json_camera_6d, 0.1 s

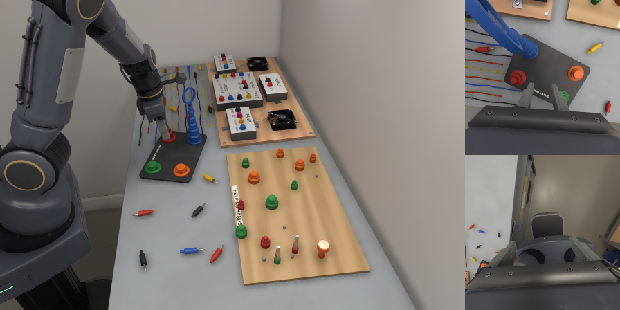R -423 121 416, 3 76 64, -90 30 -32, 110. L -193 -70 993, 17 73 66, 19 63 -75, 35. Base. Camera 671, -3 -76 -64
{"right": {"position": [-0.423, 0.121, 0.416], "rotation": [0.441, 0.569, -0.694, -0.897, 0.304, -0.320], "gripper": 0.110}, "left": {"position": [-0.193, -0.070, 0.993], "rotation": [0.968, -0.249, 0.031, 0.187, 0.633, -0.751], "gripper": 0.035}, "base": [0.000, 0.000, 0.000]}

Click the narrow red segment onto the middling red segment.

{"right": {"position": [-0.423, 0.121, 0.416], "rotation": [0.441, 0.569, -0.694, -0.897, 0.306, -0.319], "gripper": 0.110}, "left": {"position": [-0.183, -0.032, 0.947], "rotation": [0.972, -0.233, 0.012, 0.161, 0.630, -0.760], "gripper": 0.035}, "base": [0.000, 0.000, 0.001]}
